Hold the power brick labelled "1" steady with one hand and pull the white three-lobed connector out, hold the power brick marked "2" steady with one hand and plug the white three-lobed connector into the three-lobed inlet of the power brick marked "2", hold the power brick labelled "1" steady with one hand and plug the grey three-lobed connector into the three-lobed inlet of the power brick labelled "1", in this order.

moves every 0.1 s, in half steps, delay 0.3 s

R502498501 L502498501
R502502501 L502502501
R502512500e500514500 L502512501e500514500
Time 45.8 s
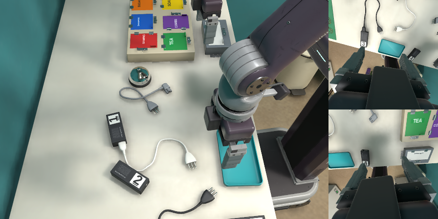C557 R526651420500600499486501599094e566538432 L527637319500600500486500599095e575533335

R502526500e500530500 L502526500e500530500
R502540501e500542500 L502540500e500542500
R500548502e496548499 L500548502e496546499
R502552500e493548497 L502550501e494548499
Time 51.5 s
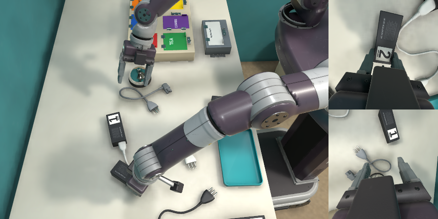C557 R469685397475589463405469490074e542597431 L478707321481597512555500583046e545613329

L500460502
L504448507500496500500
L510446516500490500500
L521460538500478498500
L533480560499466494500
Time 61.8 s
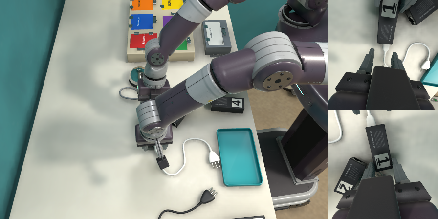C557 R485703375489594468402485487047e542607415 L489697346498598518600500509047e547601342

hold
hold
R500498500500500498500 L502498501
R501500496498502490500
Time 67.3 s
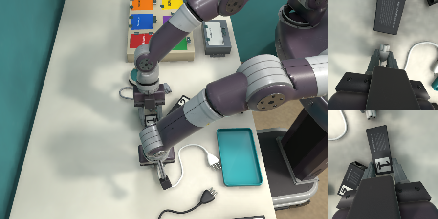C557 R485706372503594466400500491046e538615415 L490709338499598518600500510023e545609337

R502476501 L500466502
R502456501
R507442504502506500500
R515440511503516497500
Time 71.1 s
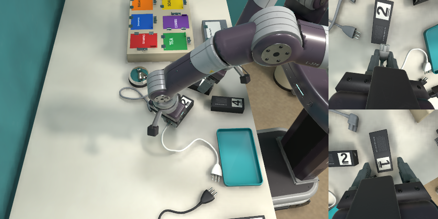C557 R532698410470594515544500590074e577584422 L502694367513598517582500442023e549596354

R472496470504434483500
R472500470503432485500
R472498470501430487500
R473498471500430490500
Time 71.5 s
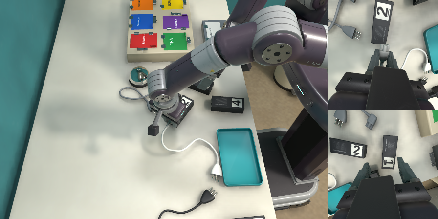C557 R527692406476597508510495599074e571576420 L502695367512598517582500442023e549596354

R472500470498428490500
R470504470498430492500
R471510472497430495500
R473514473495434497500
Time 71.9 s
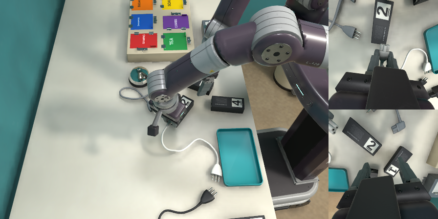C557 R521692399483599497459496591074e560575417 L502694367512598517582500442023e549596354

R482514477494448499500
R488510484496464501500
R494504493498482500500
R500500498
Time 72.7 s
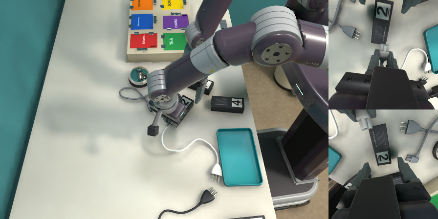C557 R514696392491599486418500557074e553580416 L502694367513598517582500442023e549596354

R500536498 L472548478497500503500
R500538498499500502500 L470552476497500505500
R500536498 L480548484
R502530500 L495536497
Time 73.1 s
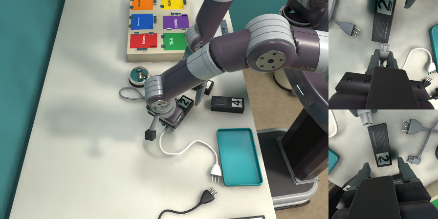C557 R514701392491599486418500557074e551584416 L498701364512598516582499442023e546603353

R504516501 L506518509499500502500
R504504501 L511506514
L509498510
hold
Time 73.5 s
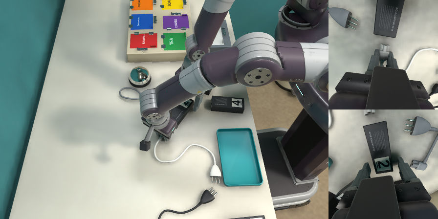C557 R514708392490598486418500557074e548589414 L496709363511598515582500442023e544610352

hold
R500498500500500500460
R502498501500500500460
R502498501498500500460
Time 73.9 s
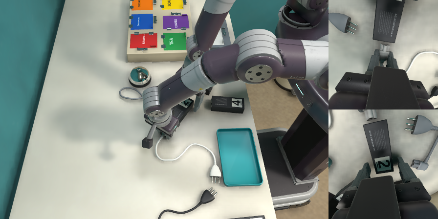C557 R514708392490598485418500557074e548589414 L497709364510598515582500442023e544609353

R502498500498500500490
R502500500500500500490 L502498500
R502500500500500500490
hold
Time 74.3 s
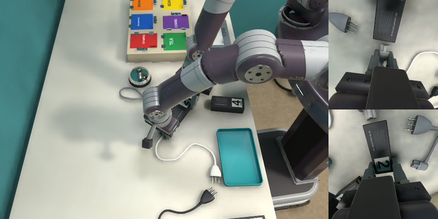C557 R514708392490598485418500557046e548589415 L497709364510598515582500442023e544609353

hold
hold
hold
L505496505
L511496510502498500500
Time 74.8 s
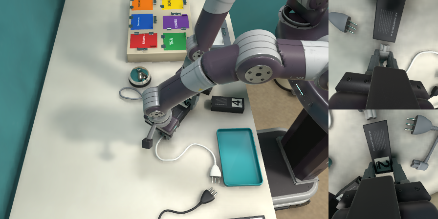C557 R514708392490598485418500557046e548589414 L497709364510598515582500442023e544609353

L511496512
L509498510
L508500508
L508500508
L508498508
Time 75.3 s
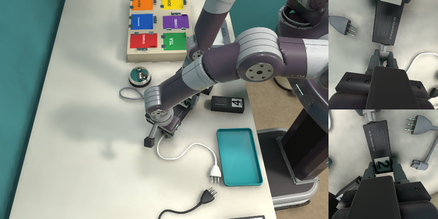C557 R514708392490598485418500557046e548589414 L498709366510598516582501443023e545608354

L508496508
L506496507
hold
hold
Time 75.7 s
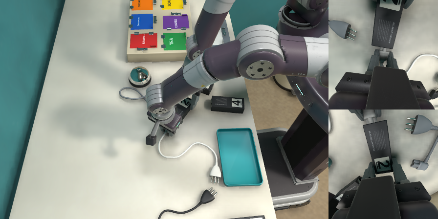C557 R514708392490598485418500557046e548589414 L499709367510598516582500443023e545607355

R497498497 L506498509
R496498493 L509498514
R494498491 L512498516
R493498489 L514498517501500498500
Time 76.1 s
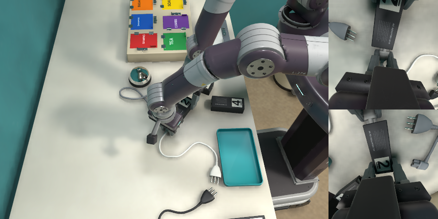C557 R514708392490598485418500557046e548589415 L500709368510598516582500443023e545607355

R491498488 L515498521
R491500488 L515498521
hold
hold
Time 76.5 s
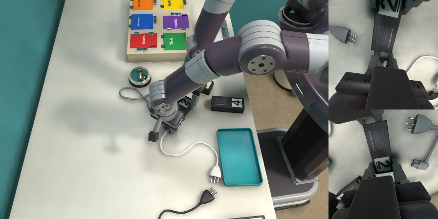C557 R514708392490598486418500557046e548589414 L501709370510598514582500443023e546606357

R491498488 L509498510
R493498489 L503498503
R494498493 L499498496
R500498498 L496498493
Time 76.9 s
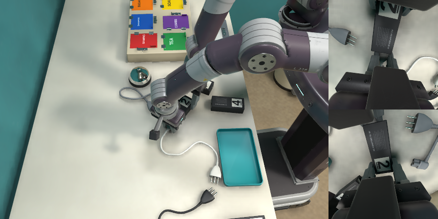C557 R514708392491599486418500557046e548589414 L501709370510599514582500443023e546606357

L496498493
hold
hold
L497500495499500502523
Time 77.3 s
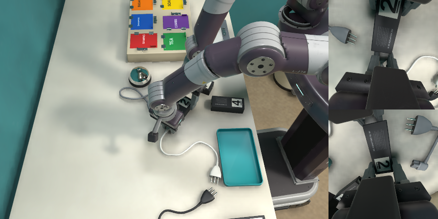C557 R514708392490598485418500557046e548589414 L501709369512598517582500443023e545607356

hold
hold
hold
R502500500500500500518
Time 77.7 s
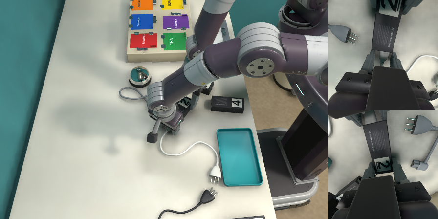C557 R514708392490598485418500557046e548589414 L500709369511598516582500443046e545607355

hold
hold
R500496500
L502484500
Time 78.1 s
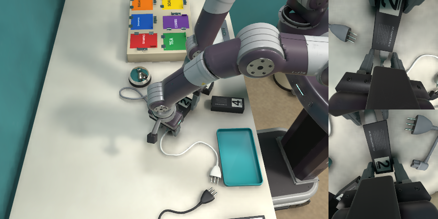C557 R514708392490598485418500557064e548589414 L500709369511598516582500443046e545607356

L502458500
R502488501 L502438500
R502468501 L502434501
R499446502500498502477 L502448501
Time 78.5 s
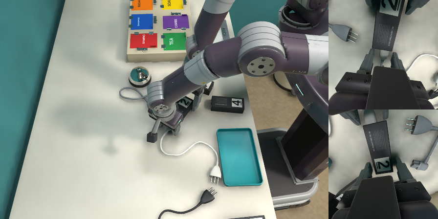C557 R514708392490598485418500557064e548589414 L500705369511598516582500443046e546604355

R495430505502492501500 L502474501
R488438517511476504500 L507492503500494500528
R475462533522454505500 L518496506498484500500
R467484543528438506500 L534494513499468502500
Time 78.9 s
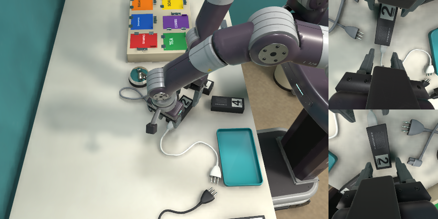C557 R513697392489598485416499555041e552581417 L500695369511598516582500443046e549597355

R463494546530434503500 L550488519499452506500
R463496546531434501500 L561486525500440508500
R463498546533432500500 L567486530500434508500
R463504546533434499500 L562490539503430505500
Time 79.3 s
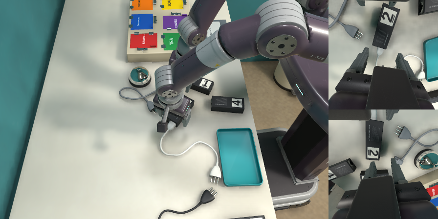C557 R507692400489599498402490516041e552580418 L506694371504598517593502463074e554590356

R465510545530438495500 L557492548508430506500
R470514538525446494500 L549498558510432506500
R478512528519458495500 L543502570512432506500
R488508517514476497500 L539504577516432507500
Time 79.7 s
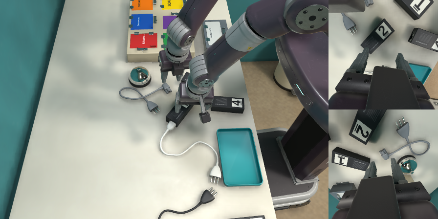C557 R499693410488598515406493467041e548584418 L519692380489598518599509514074e564580361

R496502507506490499500 L535504580518434506500
L534506576520436506500
L532506575522440505500
L527502562520452506500
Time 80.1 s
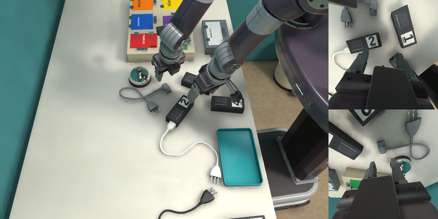C557 R495695414487597522415501448041e545587418 L527693395475595518578509561074e572578371

L519500545515466505500
L511500528511480502500
hold
L501498504
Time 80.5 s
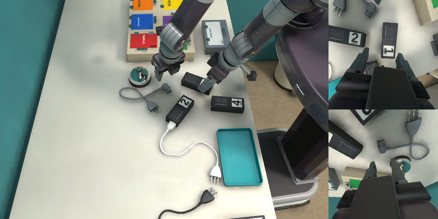C557 R495695414487597522415500448041e545587418 L533695408463591519550502587074e581582378

hold
hold
hold
hold
L502498500
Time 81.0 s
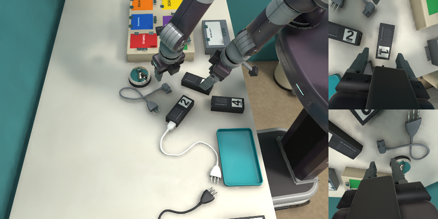C557 R495695414487597522415500448041e545587418 L533695410463591520547500588074e582583378

R501498498
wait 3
R502514500502500501500 L504520499500498500491
R502530500503500503500 L506542501500496502500
R502540500503500503500 L506552501500496502500
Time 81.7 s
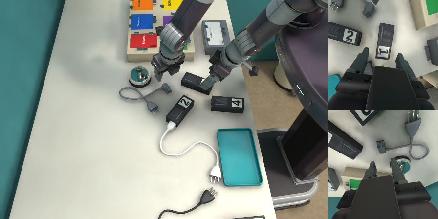C557 R495695413487597522415500448041e545587418 L533695410463591520547500588074e582583378

R501540498503498503500 L506548499
R501536498 L506528499
R502526500502500501500 L504508499
R502512500
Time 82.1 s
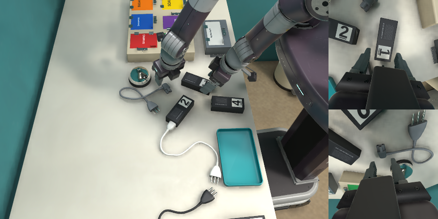C557 R495703413485596524415500447041e543593416 L533705410462591519545500589065e582593379

R502502500
hold
L502498500500498500460
L502498500500498500460
